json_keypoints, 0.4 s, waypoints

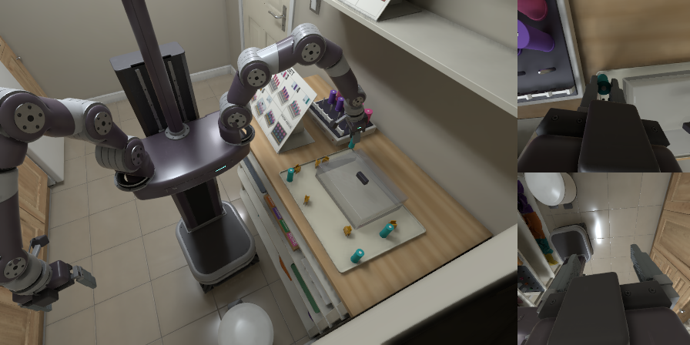R 322 -431 143, 0 0 -100, 0 -100 0, 94. L 246 634 87, 11 28 -95, 92 -39 -1, 24. Base. Camera 705 -101 840, -53 31 -79, 51 86 0
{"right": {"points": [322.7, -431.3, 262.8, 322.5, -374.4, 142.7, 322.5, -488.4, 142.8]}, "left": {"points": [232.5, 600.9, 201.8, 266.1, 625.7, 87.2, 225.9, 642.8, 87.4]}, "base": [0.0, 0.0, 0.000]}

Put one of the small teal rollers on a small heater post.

{"right": {"points": [322.4, -432.0, 262.8, 322.0, -374.8, 142.8, 322.0, -488.8, 142.7]}, "left": {"points": [198.5, 621.4, 281.8, 220.9, 651.0, 167.2, 202.4, 658.6, 167.3]}, "base": [0.9, -0.3, 0.000]}
